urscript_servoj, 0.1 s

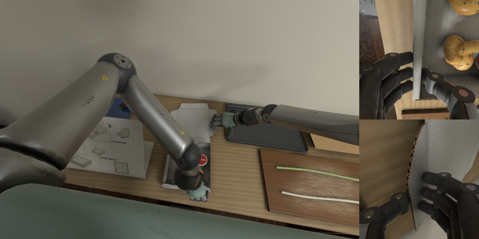R joints 75 38 -115 80 -17 9 45, 620 -110 49, 27 58 -77, -6 81 59, 3, tips 0 -12 143, 23 13 145, 0 9 146, -23 4 145. L joints 85 1 -127 123 -46 -35 20, 274 -58 67, 9 -28 -95, 100 1 9, 4, tips 0 8 144, 23 -15 146, 0 -14 146, -23 -13 146. Torso joints 932. Base. Head 9 54. Camera 128 10 748, 57 9 -82, 15 -99 0
servoj([1.3070, 0.6657, -2.0072, 1.4043, -0.3010, 0.1542, 0.7921]) # right
rq_move(249) # right
set_thumb([0.000, -0.012, 0.143]) # right
set_index([0.023, 0.013, 0.145]) # right
set_middle([0.000, 0.009, 0.146]) # right
set_ring([-0.023, 0.004, 0.145]) # right
servoj([1.4899, 0.0236, -2.2091, 2.1448, -0.7965, -0.6071, 0.3420]) # left
rq_move(247) # left
set_thumb([0.000, 0.008, 0.144]) # left
set_index([0.023, -0.015, 0.146]) # left
set_middle([0.000, -0.014, 0.146]) # left
set_ring([-0.023, -0.013, 0.146]) # left
set_torso([0.932])
set_base([0.000, 0.000, 0.0000])
set_head([0.1502, 0.9497])

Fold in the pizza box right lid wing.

servoj([1.3030, 0.7148, -2.0412, 1.5059, -0.1911, 0.0270, 0.7310]) # right
rq_move(255) # right
set_thumb([0.000, 0.006, 0.133]) # right
set_index([0.023, 0.004, 0.142]) # right
set_middle([0.000, -0.008, 0.139]) # right
set_ring([-0.023, -0.008, 0.139]) # right
servoj([1.4863, -0.0317, -2.1973, 2.0989, -0.8607, -0.5621, 0.3946]) # left
rq_move(255) # left
set_thumb([0.000, -0.014, 0.131]) # left
set_index([0.023, 0.000, 0.140]) # left
set_middle([0.000, -0.002, 0.140]) # left
set_ring([-0.023, 0.000, 0.141]) # left
set_torso([0.931])
set_base([0.000, 0.000, 0.0003])
